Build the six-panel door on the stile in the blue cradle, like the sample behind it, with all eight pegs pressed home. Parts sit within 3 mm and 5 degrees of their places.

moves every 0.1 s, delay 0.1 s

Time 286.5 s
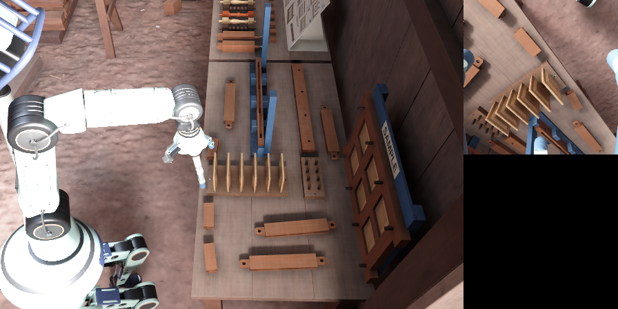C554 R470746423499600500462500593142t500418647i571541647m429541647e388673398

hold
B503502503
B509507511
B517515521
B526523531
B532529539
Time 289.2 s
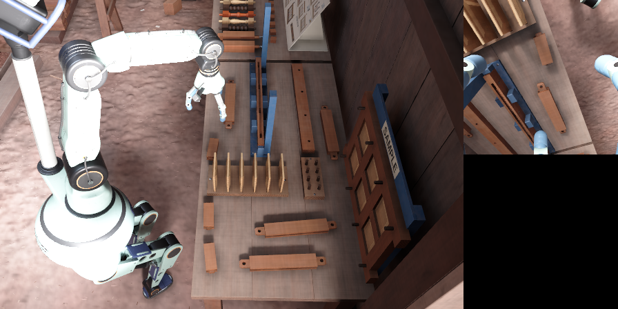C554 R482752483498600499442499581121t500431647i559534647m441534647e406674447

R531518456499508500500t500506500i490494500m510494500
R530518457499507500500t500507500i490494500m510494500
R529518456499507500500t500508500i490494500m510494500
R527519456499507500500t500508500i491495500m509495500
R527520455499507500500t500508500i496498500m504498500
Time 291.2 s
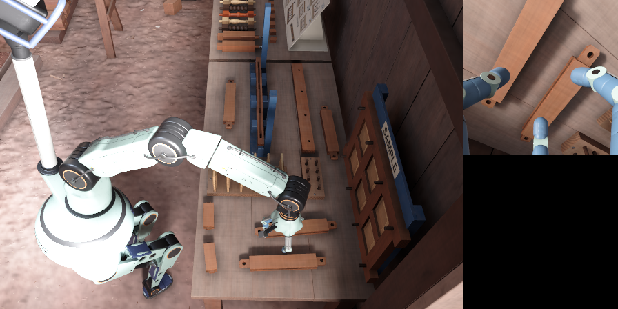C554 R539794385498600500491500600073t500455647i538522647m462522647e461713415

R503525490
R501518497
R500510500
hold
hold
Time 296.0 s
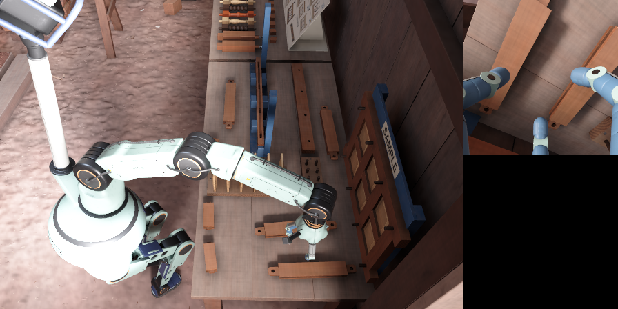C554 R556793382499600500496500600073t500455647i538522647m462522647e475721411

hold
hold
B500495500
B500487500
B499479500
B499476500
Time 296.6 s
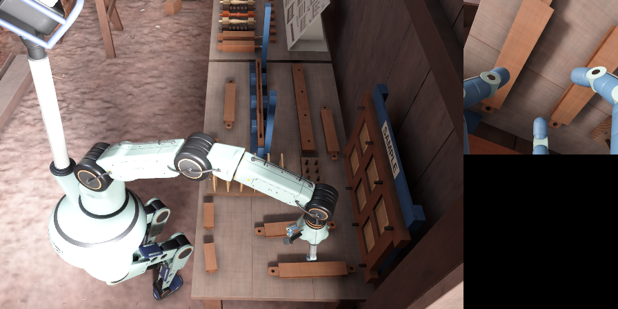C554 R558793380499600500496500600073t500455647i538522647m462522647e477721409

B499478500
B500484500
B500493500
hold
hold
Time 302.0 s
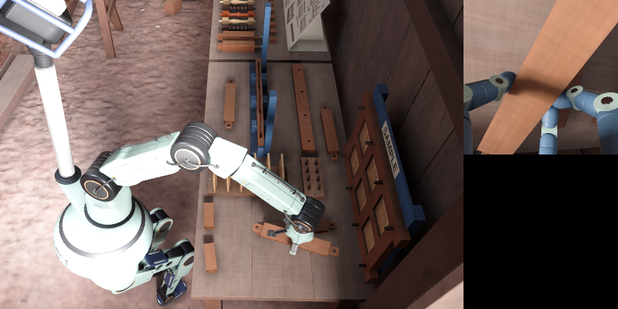C554 R549802393501598522532479592032t500464646i508516639m493516639e475707409

R481487536508517501500
R482485537507517500500
R483483537505518499500
R483481539505518499500
R484480540505518498500
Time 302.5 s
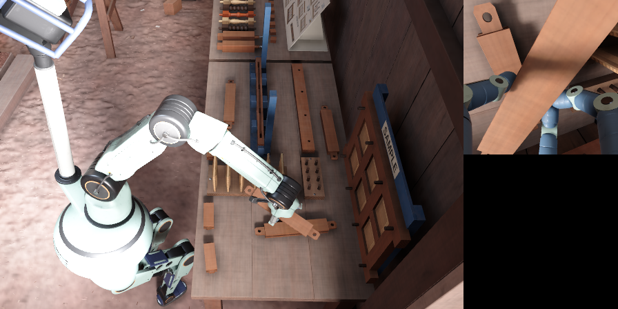C554 R540794414511594531560469573032t500464646i508516639m493516639e463693418

R486479540505518497500
R487479539504517497500
R487479539504517496500
R487479539504517495500
R487479538505517495500
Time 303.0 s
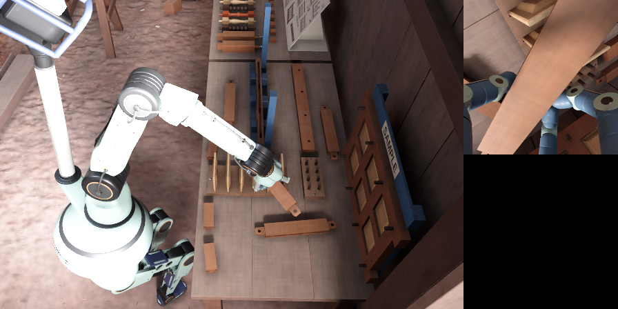C554 R532783435529590532578459547032t500464646i508516639m493516639e444681429

R487480538506517494500
R487482537506516494500
R488484536507515494500
R489486536507515494500
R489488536508515494500
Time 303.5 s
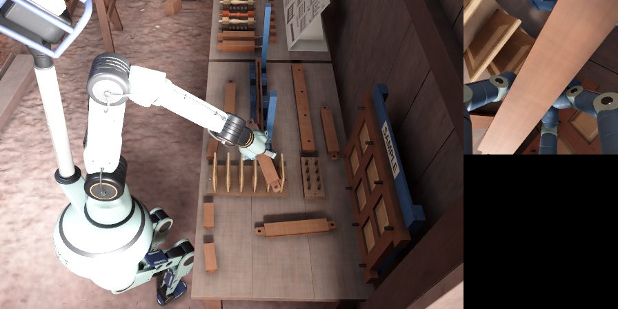C554 R526773456548583529583446516032t500464646i508516639m493516639e425674435

R488490536509515493500
R489493535510514493500
R490495535511514494500
R492496533512513494500
R492496532512512494500
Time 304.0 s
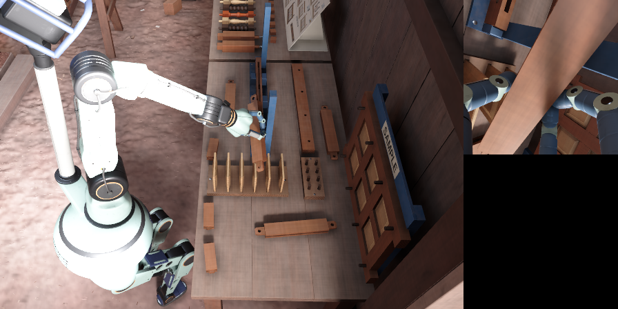C554 R521769475565571527576437483032t500464646i508516639m493516639e415672434

R493496530513512494500
R495496529514511493500
R497496526514511493500
R497496523514510494500
R498496520514510494500
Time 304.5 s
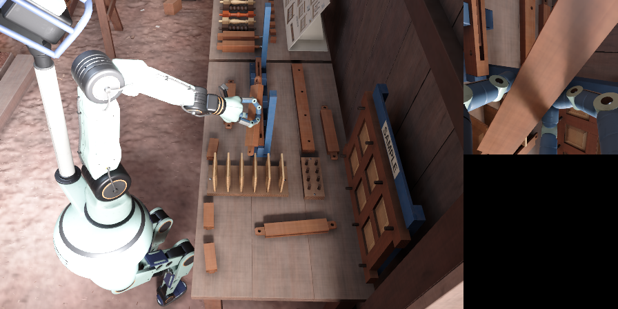C554 R519767490579556526560437451032t500464646i508516639m493516639e417672435

R500496517514510494500
R501496515515510494500
R502496512515510493500
R503497509514509493500
R504497508515509494500
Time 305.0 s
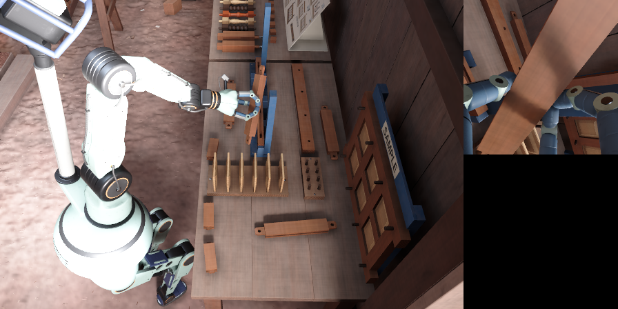C554 R519764498589539522541448425032t500464646i508516639m493516639e423675441

R504497506515509494500
R504497504515509493500
R505497503515509493500
R505498502515509493500
R505499501515508493500
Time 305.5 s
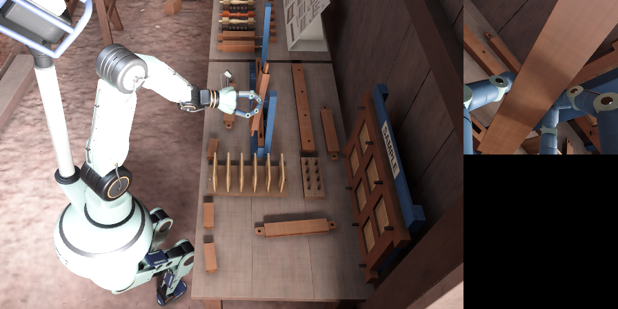C554 R522762500596523515522468408032t500464646i508516639m493516639e428678449

R505500500515507492500
R505502499515507491500
R504506498515507492500
R503511497513506493500
R503515497510504494500
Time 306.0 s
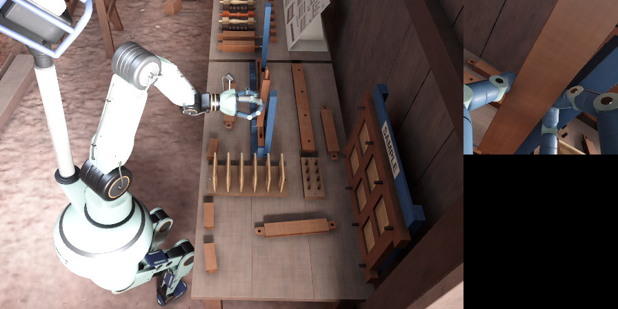C554 R524763500600506506506494400032t500464646i508516639m493516639e435684459

R502517499505502496500
R501515500
R500509500
hold
hold
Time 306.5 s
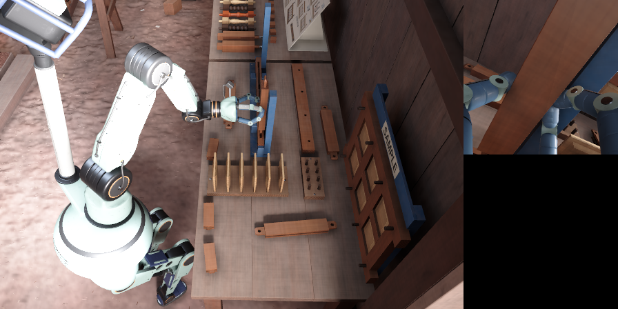C554 R525770499600500503503500400032t500464646i508516639m493516639e441691466

hold
R500499494
R500499490499500500500
R501500493
R501501498
hold
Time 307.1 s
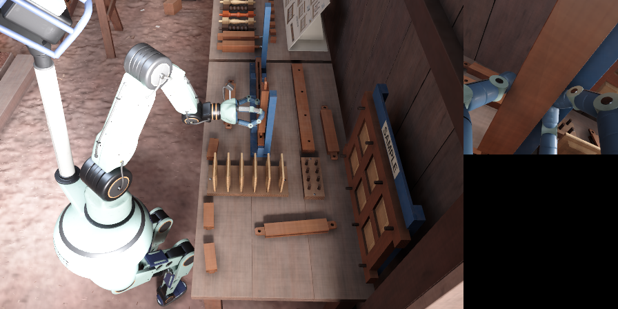C554 R525770496600501503503499400032t500464646i508516639m493516639e441690465

hold
hold
R500501500
R500503500
R500511500
R500517500
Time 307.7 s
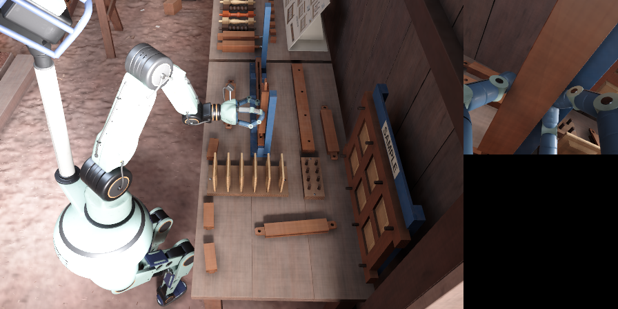C554 R525771496600501503503499400032t500464646i508516639m493516639e442691466

R500513498
R500505496
R499501496
hold
R500500502
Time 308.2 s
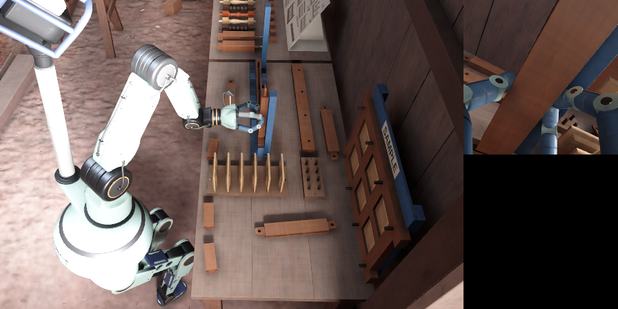C554 R525776495600501503503499400032t500464646i507516639m493516639e445694468

R500501506
R500501506
hold
R500500497
R500501494
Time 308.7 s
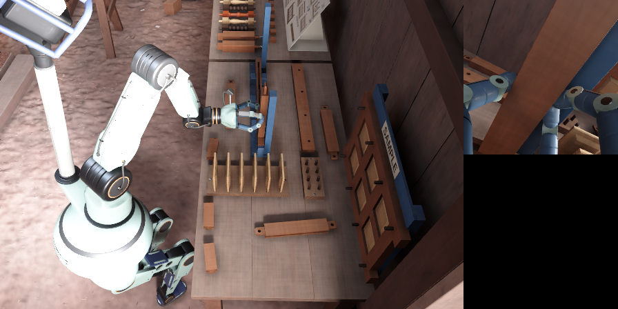C554 R525776497600501503503499400032t500464646i507517639m494517639e445695469

R500502496
R500503500
hold
hold
hold
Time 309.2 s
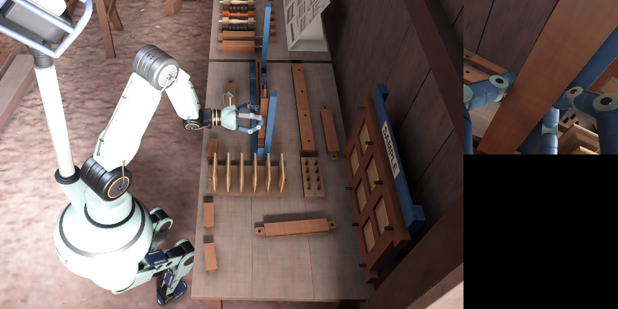C554 R525778496600501503503499400032t500464646i507517639m494516639e445695469

R501505500
R501510500499500500500
R501510500
R500506500
hold
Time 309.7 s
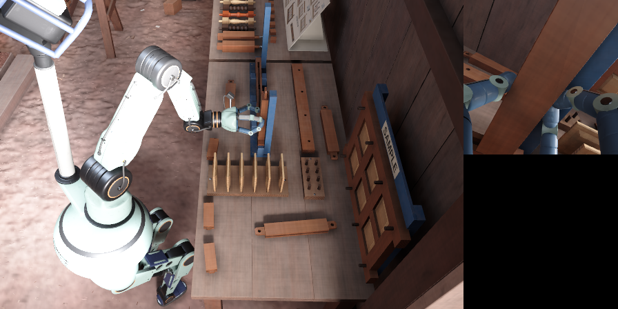C554 R526780496600500503503499400031t500464646i507516639m494516639e447697471

hold
hold
R501500500500500500500
hold
hold
hold
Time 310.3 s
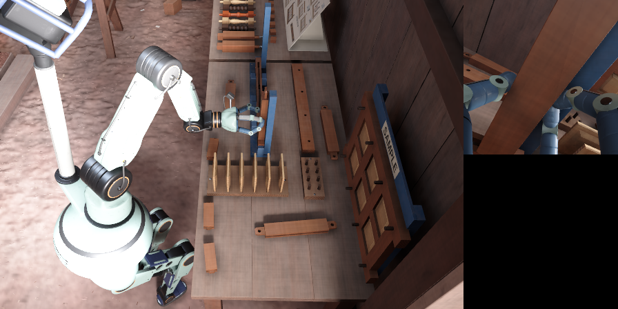C554 R526780496600500503503499400031t500464646i507516639m494516639e447698471

R500500500
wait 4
Rt500517495i493492495m507492495
Rt500499500i499500500m501500500
Rt500498500i502501500m498501500
Rt500496500i504501500m497501500
Rt500491500i516506503m483507503
Rt500488500i522509506m477510506
Rt500492500i524504506m475504506
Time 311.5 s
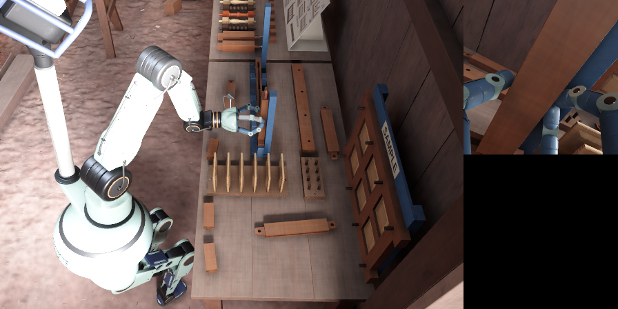C554 R526780496600500503503499400040t500459646i511519640m490519640e447698471

Rt500501500i517500504m483500504
Rt500505500m491499502
Rt500505500i506499501m493499501
R496501500i505499501m493499501
R489504500499500501500m493498501
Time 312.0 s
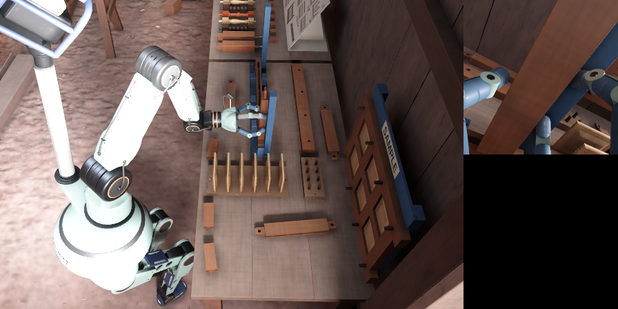C554 R526780496600500503503499400068t500456646i535522646m466523646e447698471

R482504500i501500500m498499500
R478502500500500500500m501500500
R480500500
R486500500i499500500
R492500500
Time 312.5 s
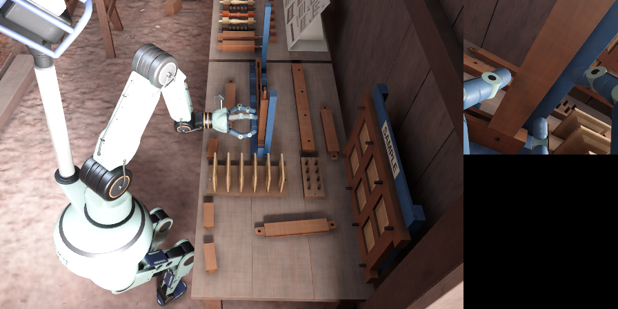C554 R517781496600501503503498400072t500456646i538522647m462522646e443697473

hold
R499500500
hold
hold
R499495491499501504500t500499500i501501500m499501500
R498490480499501509500
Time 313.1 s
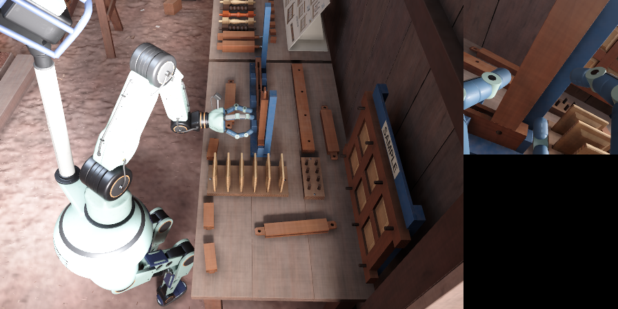C554 R514781496600501503503499400071t500456646i537521647m462522646e443697474

R500489469499502514500
R505492462498502517500
R513495459497502519500
R520498458497502519500
R528500458498501519500
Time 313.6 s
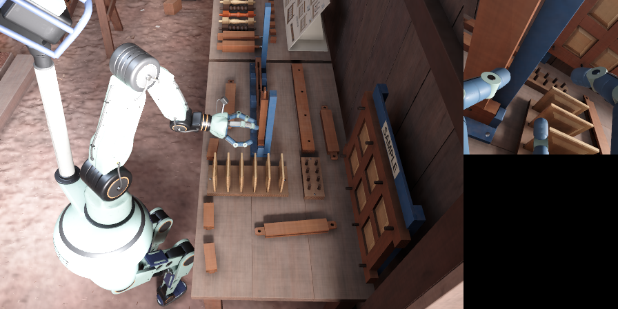C554 R517778479596526500501495400073t500456646i538522647m461522646e434681453

R533501459499500519500
R536501460501498519500
R537502461502497519500
R535503462502497519500
R532505463502497519500
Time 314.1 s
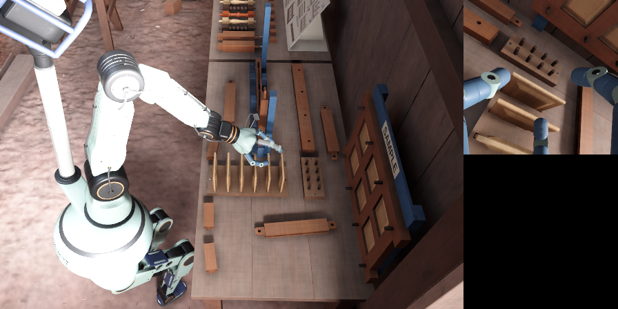C554 R534780457582558501505495400073t500456646i538522647m461522646e430676440

R528507463501498519500
R524509462501498519500
R521510462501498519500
R519511462500499519500
R515511463499500519500
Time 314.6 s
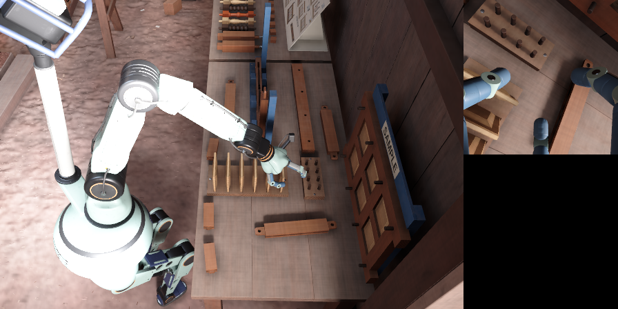C554 R549784437556583506510500401073t500456646i538522647m461522646e443681435

R512511463498500519500
R510511463498499519500
R509513464498499519500
R506515465497500519500
R503518466497500518500
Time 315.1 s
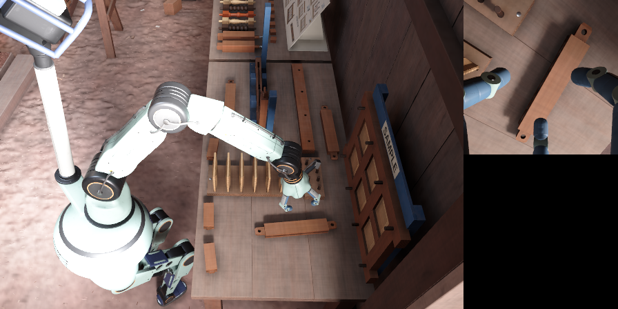C554 R555790416523597504511501401073t500456646i538522647m461522646e462693427

R501524474498500514500
R500529483498500510500
R500525492499500505500
R500518498
R500510500
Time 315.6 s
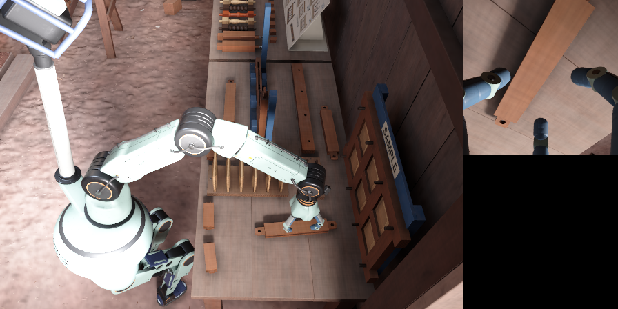C554 R555803404500600500511500401073t500456646i538522647m461522646e476707420

hold
hold
hold
R498508500
R497518500
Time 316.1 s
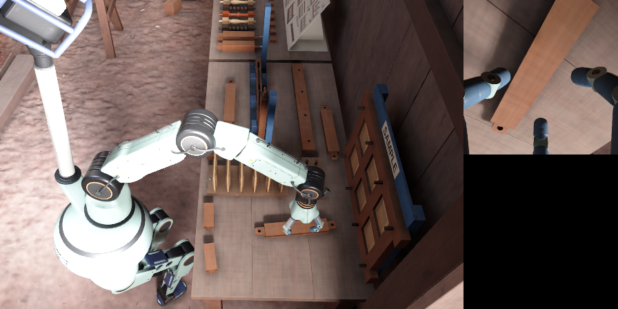C554 R555806404500600500511500401073t500456646i538522647m461522646e477708420

R497524500500500501500
R498524499
R498520499
R499513500
R500507500
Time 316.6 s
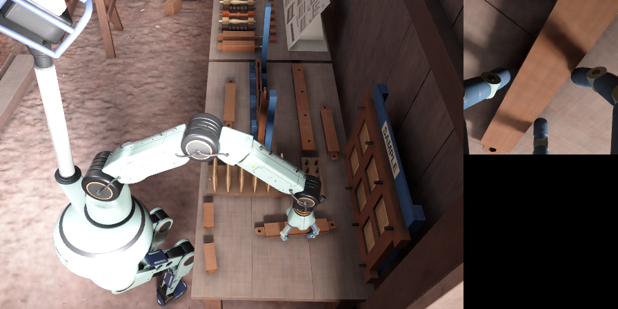C554 R554817404499600500511500401073t500456646i538522647m461522646e479711420

hold
hold
Rt500506500i495497500m505497500
Rt500503500i496498500m504498500
Rt500513498i483490496m517490496
Rt500504500i496497500m504498500
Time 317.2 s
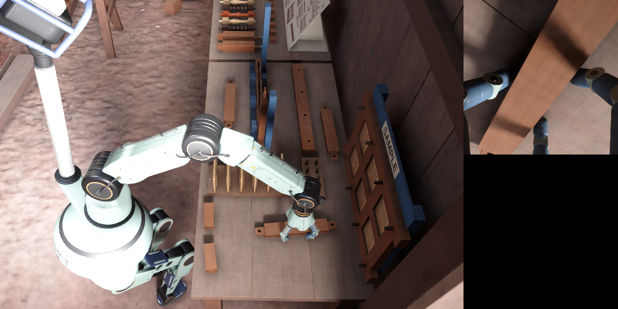C554 R554818404499600500511500401067t500459646i536521647m464521646e480712420

Rt500500501i496498501m503498501
Rt500506499i494496499m506496499
Rt500520494i477486490m522486491
Rt500531487i466479479m535479479
Rt500531487i469480480m531480480
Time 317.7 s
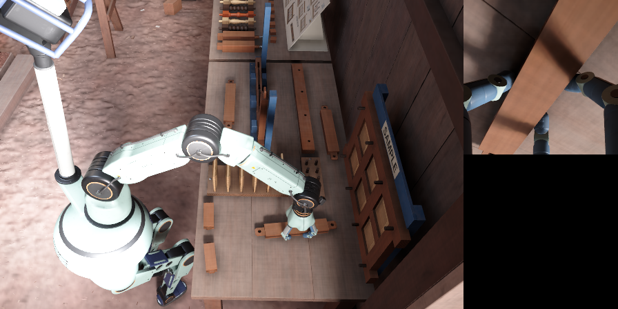C554 R554818403499600500511500401048t500463646i524516645m475517645e480712420

Rt500536485i476478483m524479483
Rt500534486i486477488m513477489
Rt500535485i492476490m508476491
Ri492475489
Rm507475490
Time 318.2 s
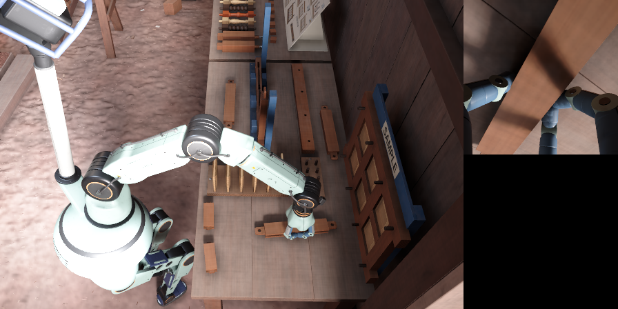C554 R554818404499600500511500401031t500464646i507516640m493516640e480712420

Ri493474489m506475490
R500498500i485479485m515480485
R500487500
R500475502499500499500
R501464512498500495500
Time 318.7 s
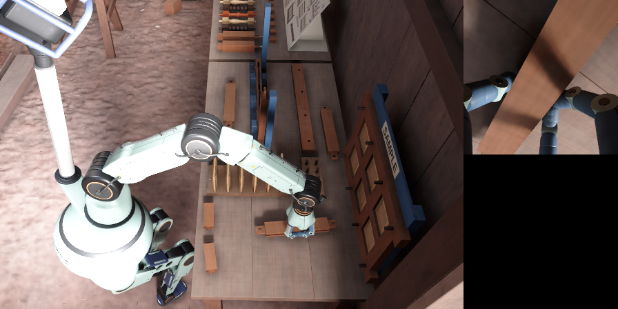C554 R554815404500600500511500401031t500464646i506516640m494516640e479711420

R503456523498501491500
R503455530498501488500
R502459534498500486500
R500461536499500485500
R499462538501500484500
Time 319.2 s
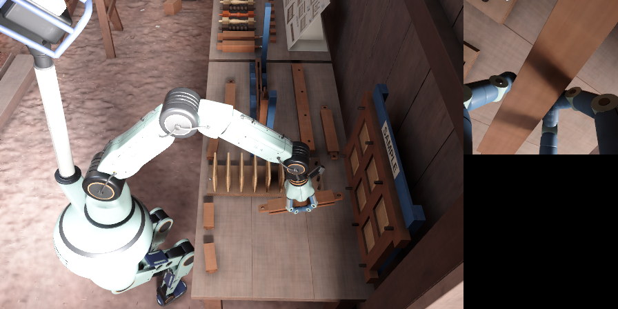C554 R556793418520598496509494401031t500464646i506516640m494516640e466696428

R497464538502499484500
R496464538503499484500
R495465538505499483500
R496467537506498483500
R497468535506497483500
